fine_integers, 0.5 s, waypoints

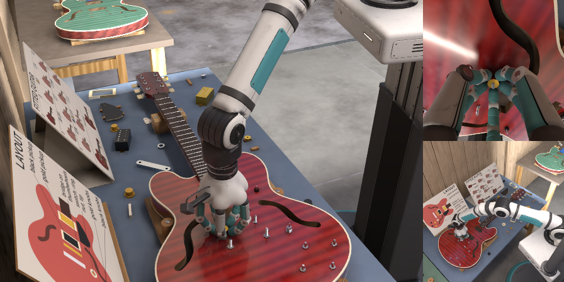R 578 438 78, 0 0 -100, -29 -96 0, 20, tips 0 -19 146, 17 -6 147, 10 14 146, -10 14 146, -17 -6 146. Base. Camera 691 1168 802, -11 -82 -56, -99 15 -3
57756,43822,7788,31065,-4523,-17,1974,0,-1861,14634,1708,-558,14651,1006,1411,14635,-1020,1442,14608,-1735,-582,14638,0,0,0

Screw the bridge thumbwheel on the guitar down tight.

57758,43819,8532,29226,11513,5,2207,0,-1905,14672,1811,-599,14702,1106,1512,14635,-1074,1531,14624,-1850,-624,14697,0,-3,0
